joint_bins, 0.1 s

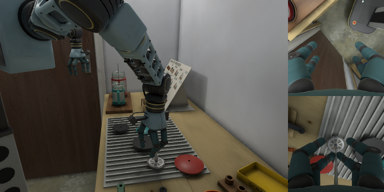R joints 62 107 -104 118 -101 54 122, 234 -469 845, -7 2 -100, 32 95 0, 43, tips 19 -29 131, 19 30 131, -19 8 129, -19 -8 129. L joints 83 62 -88 126 -95 89 -101, 383 203 999, 0 0 -100, -97 -26 0, 80, tips 19 48 131, 19 -48 131, -19 -48 131, -19 48 131. Torso joints 758. Base. Camera -177 -793 1201, 71 62 -32, 66 -76 -1

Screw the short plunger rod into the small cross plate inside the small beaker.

128 128 127 128 129 125 160 98 128 128 128 128 128 128 128 128 128 128 128 128 128 128 128 128 128 128 128 184 128 128 128 128 128 128 128 128 128 128 128 128 128 128 128 128
